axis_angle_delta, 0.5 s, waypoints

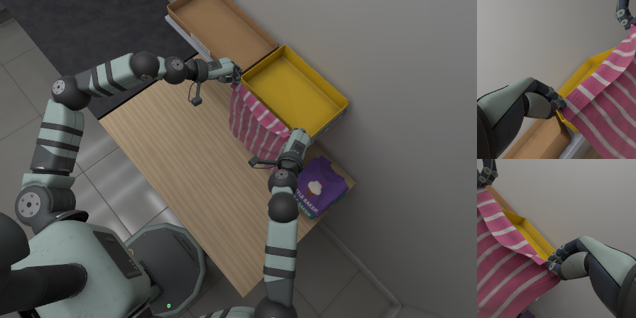R 688 -71 1244, 43 28 -86, 84 23 50, 0, tips 13 38 102, 18 48 105, 3 47 105, -11 43 103. L 689 175 1245, 44 -27 -86, -83 24 -50, 0, tips 12 -48 98, 18 -37 101, 3 -47 104, -10 -41 102. Base. Camera 331 -172 1963, 26 20 -95, 74 -67 6

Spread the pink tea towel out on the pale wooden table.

right position: 0.0 0.0 0.0; thumb: 0.2 0.7 -0.3; index: -0.2 -0.7 -0.3; middle: 0.1 -0.2 -0.1; ring: 0.0 0.0 0.0
left position: 0.0 0.0 0.0; thumb: 0.4 -1.1 -0.7; index: -0.2 0.6 -0.3; middle: 0.1 0.7 -0.3; ring: 0.0 0.0 0.0
base: 0.0 0.0 0.0
